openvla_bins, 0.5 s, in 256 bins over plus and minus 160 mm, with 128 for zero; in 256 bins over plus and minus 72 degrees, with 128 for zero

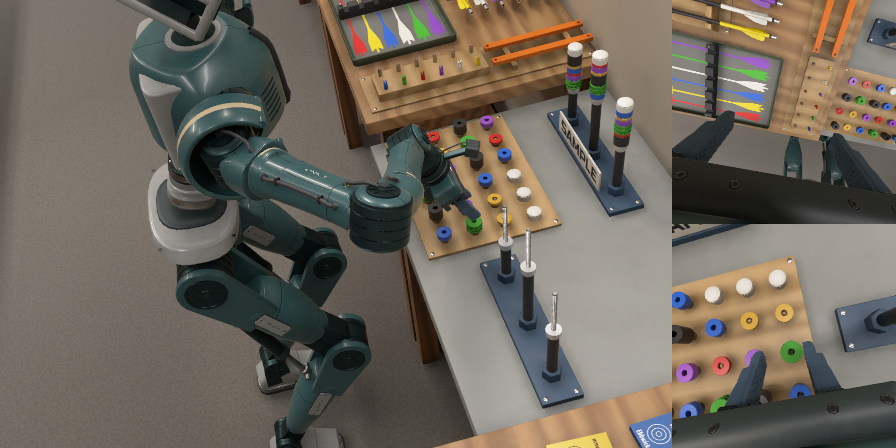R 249 -38 1637, 60 47 65, 21 69 -69, 44. L 163 -622 1772, 16 68 72, 20 69 -70, 110. Base. Camera 2049, -16 -68 -72

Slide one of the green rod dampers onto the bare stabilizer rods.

131 135 132 129 128 128 101 128 128 128 128 128 128 255 128 128 128
